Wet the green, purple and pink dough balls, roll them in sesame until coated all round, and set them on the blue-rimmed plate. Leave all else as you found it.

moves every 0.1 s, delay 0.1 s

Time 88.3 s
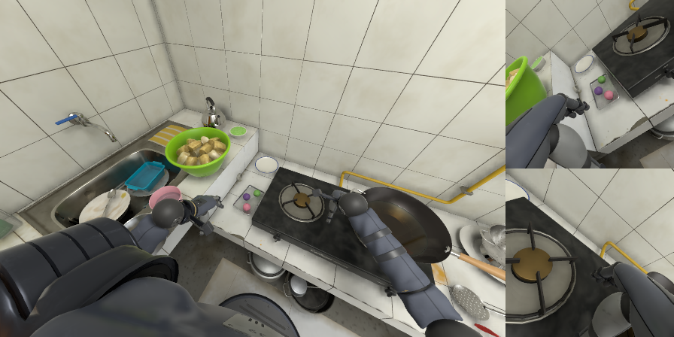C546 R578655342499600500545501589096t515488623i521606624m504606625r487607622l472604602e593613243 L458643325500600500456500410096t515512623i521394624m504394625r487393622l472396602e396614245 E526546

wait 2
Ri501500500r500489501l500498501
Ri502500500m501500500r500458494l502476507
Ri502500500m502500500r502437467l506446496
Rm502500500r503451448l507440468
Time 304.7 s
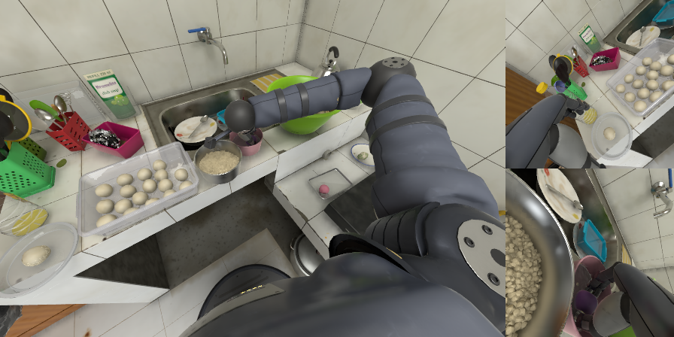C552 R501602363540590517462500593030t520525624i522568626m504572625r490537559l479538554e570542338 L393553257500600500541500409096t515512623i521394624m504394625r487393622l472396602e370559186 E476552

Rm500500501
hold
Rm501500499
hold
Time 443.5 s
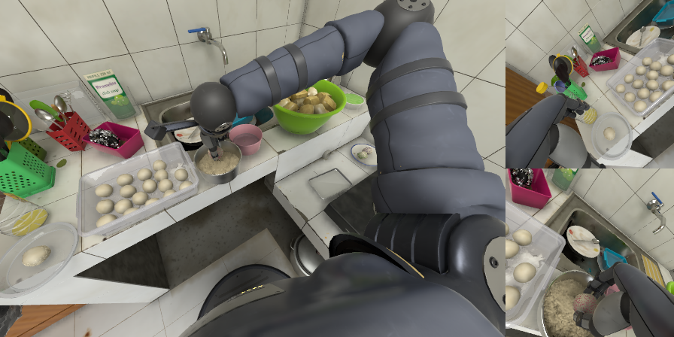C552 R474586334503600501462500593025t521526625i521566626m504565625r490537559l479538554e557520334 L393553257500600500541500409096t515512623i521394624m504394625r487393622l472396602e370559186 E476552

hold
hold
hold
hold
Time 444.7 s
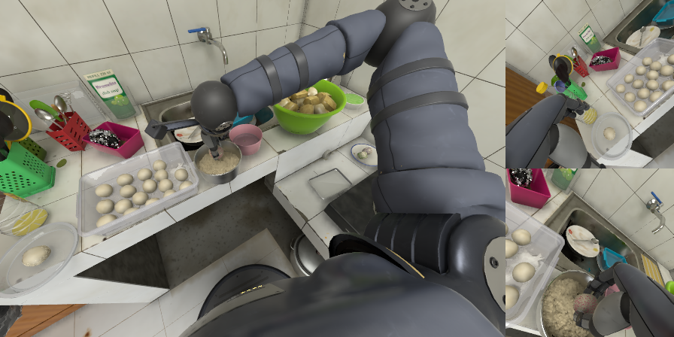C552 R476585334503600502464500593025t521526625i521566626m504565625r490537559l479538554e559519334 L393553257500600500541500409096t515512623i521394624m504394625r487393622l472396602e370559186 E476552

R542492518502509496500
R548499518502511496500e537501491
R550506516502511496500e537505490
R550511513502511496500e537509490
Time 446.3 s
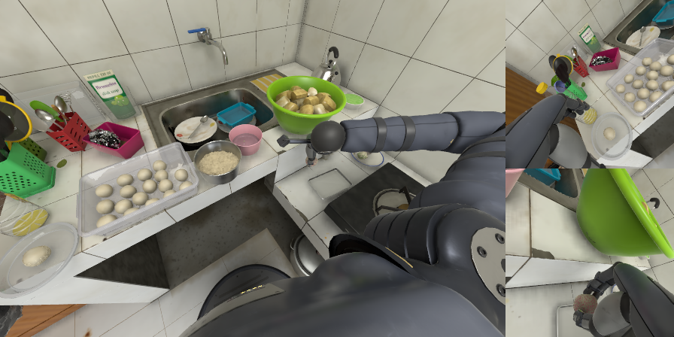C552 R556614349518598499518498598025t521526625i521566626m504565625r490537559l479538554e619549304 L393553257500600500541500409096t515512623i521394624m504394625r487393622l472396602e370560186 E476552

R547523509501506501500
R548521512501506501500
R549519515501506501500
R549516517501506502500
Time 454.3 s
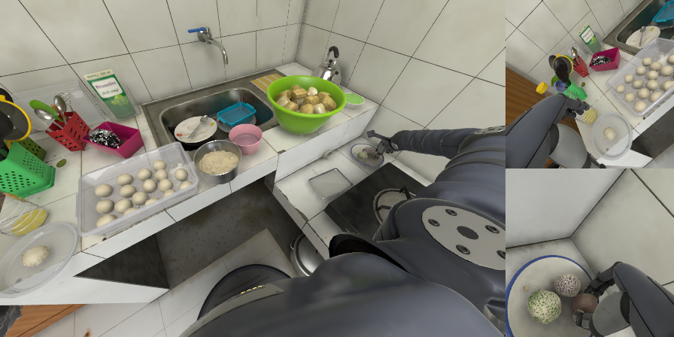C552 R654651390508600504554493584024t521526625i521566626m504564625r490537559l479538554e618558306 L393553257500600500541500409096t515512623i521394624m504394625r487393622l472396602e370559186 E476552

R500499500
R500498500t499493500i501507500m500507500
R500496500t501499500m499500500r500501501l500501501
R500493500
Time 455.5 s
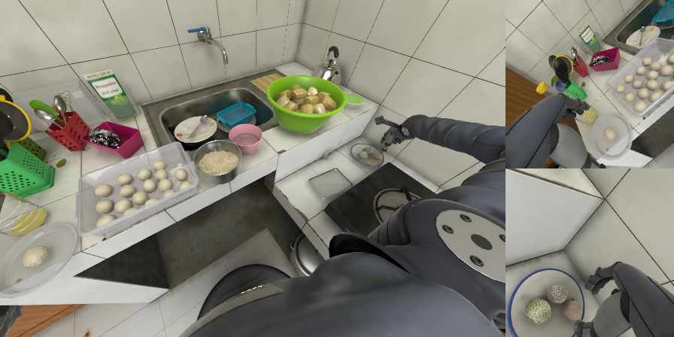C552 R650633388505600502554495584049t515515624i524579626m506579625r491540566l479539560e625553293 L393553257500600500541500409096t515512623i521394624m504394625r487393622l472396602e370559186 E476552

R485461493499500503500
R488471494499500502500
R494485497
R498496500
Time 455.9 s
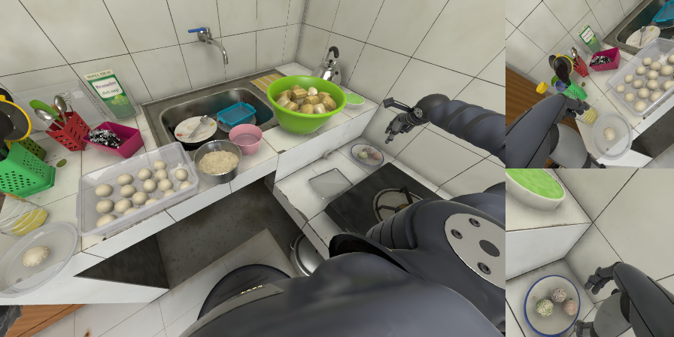C552 R643616385501600500555499584049t515515624i524579626m506579625r491540566l479539560e629552285 L393553257500600500541500409096t515512623i521394624m504394625r487393622l472396602e370559186 E476552

hold
hold
hold
hold
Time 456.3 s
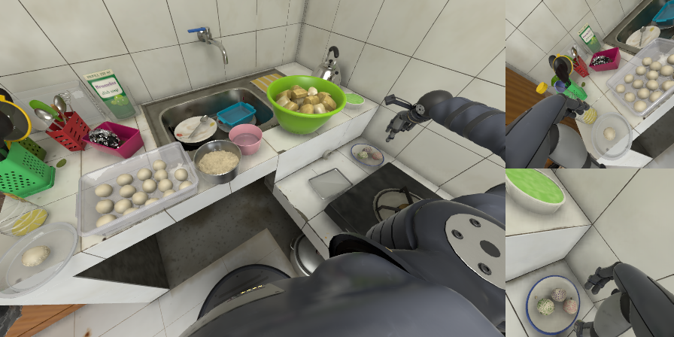C552 R643615385501600500554500584049t515515624i524579626m506579625r491540566l479539560e629552284 L393553257500600500541500409096t515512623i521394624m504394625r487393622l472396602e370559186 E476552

hold
hold
hold
hold
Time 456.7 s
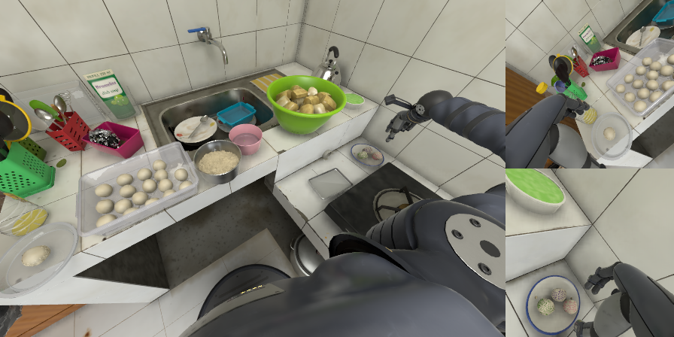C552 R643615385500600500554500584049t515515624i524579626m506579625r491540566l479539560e629552284 L393553257500600500541500409096t515512623i521394624m504394625r487393622l472396602e370559186 E476552

hold
hold
hold
hold
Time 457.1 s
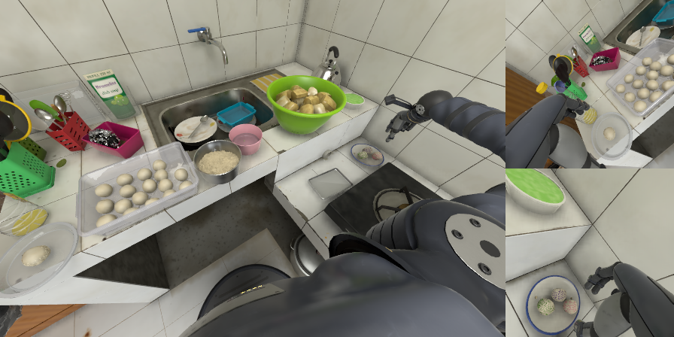C552 R643615385500600500554500584049t515515624i524579626m506579625r491540566l479539560e629552284 L393553257500600500541500409096t515512623i521394624m504394625r487393622l472396602e370559186 E476552

hold
hold
hold
hold
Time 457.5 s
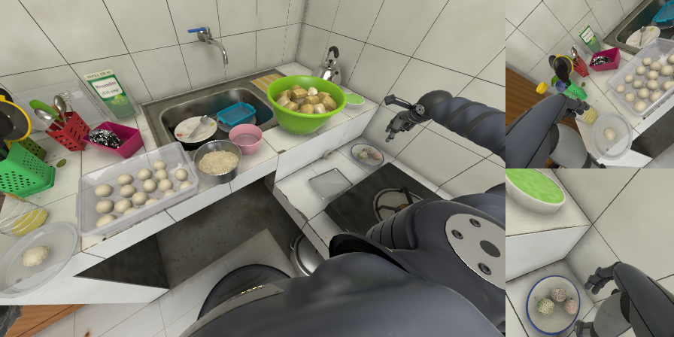C552 R643615385500600500554500584049t515515624i524579626m506579625r491540566l479539560e629552284 L393553257500600500541500409096t515512623i521394624m504394625r487393622l472396602e370559186 E476552

done
